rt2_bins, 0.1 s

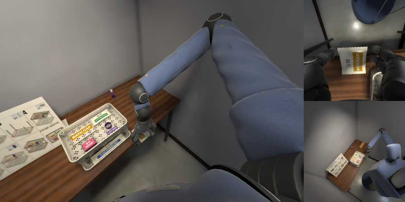R 470 -69 20, 0 2 -100, -35 94 2, 99, tips 0 -62 177, 15 60 178, -15 60 177. Base. Head -15 47. Camera 134 -26 709, 66 -18 -73, -27 -96 0

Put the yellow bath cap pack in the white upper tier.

0 128 128 128 128 128 128 106 128 128 128 128 128 128 128 127 128 128 128 128 128 128
